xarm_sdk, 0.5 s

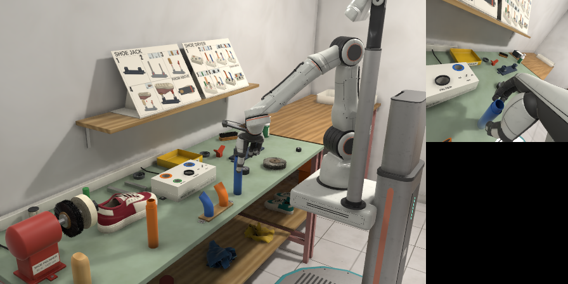R 403 224 137, 16 7 -99, 55 -84 3, 56, tips 21 28 177, 34 105 178, 9 105 178, -14 57 94, -31 56 85. Base. Camera -458 1506 762, 58 -75 -32, -79 -62 0
arm.set_servo_cartesian([402.9, 224.0, 136.9, 178.2, -9.6, 33.4])
arm.set_gripper_position(346)
arm.move_thumb(21.0, 27.8, 176.7)
arm.move_index(34.1, 104.6, 177.8)
arm.move_middle(8.6, 104.6, 178.1)
arm.move_ring(-13.8, 57.1, 93.9)
arm.move_little(-30.5, 55.8, 84.7)
base.move(0.0, 0.0, 0.0)

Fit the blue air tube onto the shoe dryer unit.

arm.set_servo_cartesian([402.4, 223.9, 137.2, 178.2, -9.6, 32.9])
arm.set_gripper_position(238)
arm.move_thumb(21.1, 38.0, 176.8)
arm.move_index(34.0, 97.2, 177.8)
arm.move_middle(8.5, 95.2, 178.1)
arm.move_ring(-13.8, 57.1, 94.0)
arm.move_little(-30.3, 55.8, 84.9)
